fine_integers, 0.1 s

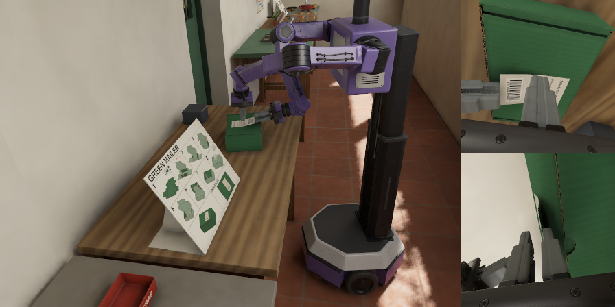R 482 -42 109, 98 0 -21, -21 0 -98, 14. L 547 22 146, 2 -25 -97, 100 -1 2, 0. Base. Camera 515 1518 781, 6 -88 -48, -100 -2 -8
48163,-4208,10933,-13613,13666,-11042,1437,54738,2224,14602,20863,20703,-2464,0,0,0,0

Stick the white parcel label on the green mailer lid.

44776,-4106,10417,-13598,13665,-11070,1437,54651,-3362,12683,20787,20606,-2456,0,-7,-1,-1
